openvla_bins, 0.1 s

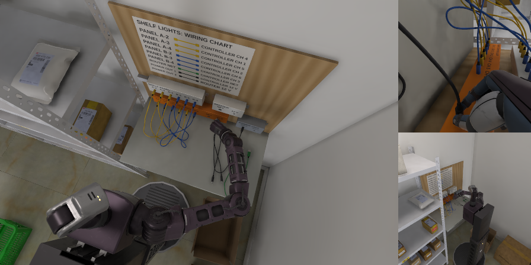R 100 -46 1106, 23 -44 87, -95 -31 10, 0, tips 12 30 104, 13 48 106, 6 37 53, -8 36 47, -19 35 43. Base. Camera 1977, 1 -33 -94

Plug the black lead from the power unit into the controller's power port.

128 127 128 128 127 127 0 128 128 128 128 128 128 128 128 128 128 128 128 128 128 128 128 128 128
